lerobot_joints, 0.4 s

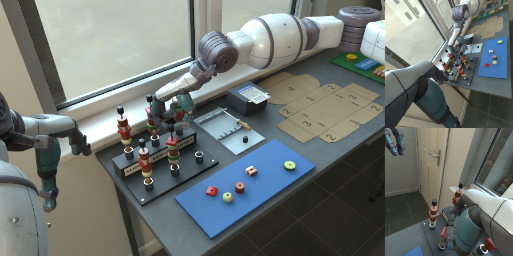R joints 114 37 -86 104 75 -52 49, 746 56 993, -16 30 -94, 88 47 0, 4, tips 23 39 133, 27 71 136, 9 56 79. L joints 95 67 -43 99 102 -83 -27, 693 384 1117, 0 0 -100, -54 84 0, 119, tips 22 14 152, 30 -130 154, 6 -130 154. Torso joints 415. Base. Camera 207 548 1576, 53 -57 -62, -75 -66 -3
{"right_j1.pos": 113.7, "right_j2.pos": 37.1, "right_j3.pos": -85.7, "right_j4.pos": 103.6, "right_j5.pos": 74.6, "right_j6.pos": -52.3, "right_j7.pos": 48.6, "right_grip.pos": 3, "right_thumb_x.pos": 23.4, "right_thumb_y.pos": 39.4, "right_thumb_z.pos": 133.2, "right_index_x.pos": 27.3, "right_index_y.pos": 71.0, "right_index_z.pos": 135.9, "right_middle_x.pos": 8.9, "right_middle_y.pos": 56.1, "right_middle_z.pos": 78.5, "left_j1.pos": 94.6, "left_j2.pos": 67.3, "left_j3.pos": -42.9, "left_j4.pos": 99.5, "left_j5.pos": 102.2, "left_j6.pos": -82.8, "left_j7.pos": -27.4, "left_grip.pos": 100, "left_thumb_x.pos": 21.5, "left_thumb_y.pos": 13.5, "left_thumb_z.pos": 151.9, "left_index_x.pos": 29.9, "left_index_y.pos": -129.7, "left_index_z.pos": 153.6, "left_middle_x.pos": 5.8, "left_middle_y.pos": -130.2, "left_middle_z.pos": 154.5, "t1.pos": 415.0, "forward.pos": 0.0, "left.pos": 0.0, "turn_left.pos": 0.0}

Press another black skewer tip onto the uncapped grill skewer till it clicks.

{"right_j1.pos": 113.3, "right_j2.pos": 37.0, "right_j3.pos": -85.7, "right_j4.pos": 103.4, "right_j5.pos": 74.3, "right_j6.pos": -52.0, "right_j7.pos": 48.5, "right_grip.pos": 0, "right_thumb_x.pos": 27.6, "right_thumb_y.pos": 65.1, "right_thumb_z.pos": 119.5, "right_index_x.pos": 32.6, "right_index_y.pos": 46.0, "right_index_z.pos": 118.0, "right_middle_x.pos": 8.9, "right_middle_y.pos": 56.1, "right_middle_z.pos": 78.4, "left_j1.pos": 94.6, "left_j2.pos": 67.2, "left_j3.pos": -42.9, "left_j4.pos": 99.4, "left_j5.pos": 102.2, "left_j6.pos": -82.8, "left_j7.pos": -27.4, "left_grip.pos": 100, "left_thumb_x.pos": 21.5, "left_thumb_y.pos": 13.5, "left_thumb_z.pos": 151.9, "left_index_x.pos": 29.9, "left_index_y.pos": -129.7, "left_index_z.pos": 153.6, "left_middle_x.pos": 5.8, "left_middle_y.pos": -130.2, "left_middle_z.pos": 154.5, "t1.pos": 415.0, "forward.pos": -0.1, "left.pos": 0.1, "turn_left.pos": 0.0}
